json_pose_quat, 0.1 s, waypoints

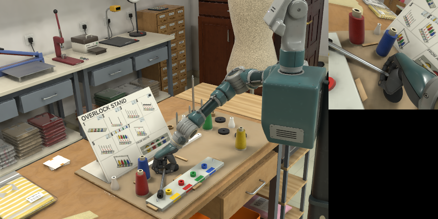R 543 -2 8, -10 23 -97, 92 39 0, 1, tips 18 34 106, 19 56 108, 6 44 66, -10 40 59, -21 40 54. Base. Camera -172 1251 941, 44 -80 -40, -89 -46 -6
{"arm": {"position": [0.543, -0.002, 0.008], "rotation": [0.104, -0.547, -0.828, -0.068], "gripper": 0.001, "thumb": [0.018, 0.034, 0.106], "index": [0.019, 0.056, 0.108], "middle": [0.006, 0.044, 0.066], "ring": [-0.010, 0.040, 0.059], "little": [-0.021, 0.040, 0.054]}, "base": [0.000, 0.000, 0.000]}

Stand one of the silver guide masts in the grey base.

{"arm": {"position": [0.543, -0.002, 0.018], "rotation": [0.105, -0.547, -0.828, -0.068], "gripper": 0.000, "thumb": [0.018, 0.037, 0.105], "index": [0.019, 0.053, 0.106], "middle": [0.006, 0.045, 0.064], "ring": [-0.011, 0.042, 0.058]}}
